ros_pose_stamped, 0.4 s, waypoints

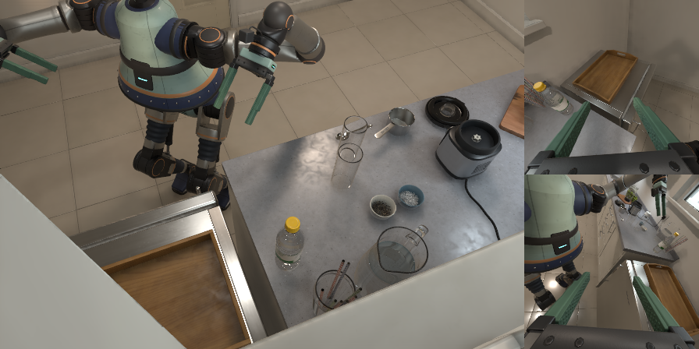R 381 -76 249, -28 77 -57, 77 54 35, 80. L 333 452 283, 78 -14 -61, -19 -98 -1, 80. Camera 853 754 918, -50 -23 -83, -40 91 0
right_pose: {position: {x: 0.3811, y: -0.0760, z: 0.2493}, orientation: {x: -0.338, y: -0.819, z: -0.342, w: 0.311}}
right_gripper: {position: 0.0800}
left_pose: {position: {x: 0.3334, y: 0.4517, z: 0.2830}, orientation: {x: 0.894, y: -0.088, z: 0.439, w: 0.037}}
left_gripper: {position: 0.0800}

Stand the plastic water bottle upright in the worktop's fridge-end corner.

right_pose: {position: {x: 0.3813, y: -0.0760, z: 0.2494}, orientation: {x: -0.338, y: -0.819, z: -0.342, w: 0.312}}
left_pose: {position: {x: 0.3949, y: 0.5394, z: 0.2533}, orientation: {x: 0.913, y: 0.108, z: 0.393, w: -0.040}}
